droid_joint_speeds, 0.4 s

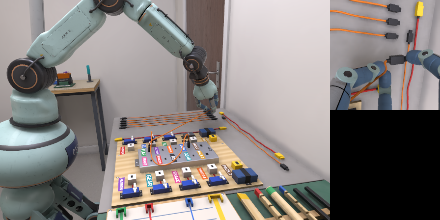R joints 6 37 88 39 32 -14, 634 13 69, 37 28 -89, 88 -41 23, 22, tips 0 -8 147, 35 21 147, -8 4 147. Torso joints 270. Base. Camera 302 -831 367, 15 94 -31, 98 -17 -4

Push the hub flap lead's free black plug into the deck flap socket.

[-0.16, 0.23, -0.51, -1.08, 0.50, 1.07, 0.85, 0.000, 0.000, 0.000, 0.000, 0.000, 0.000, 0.000, 0.000, 0.000, 0.000, 0.000, 0.000, 0.000]
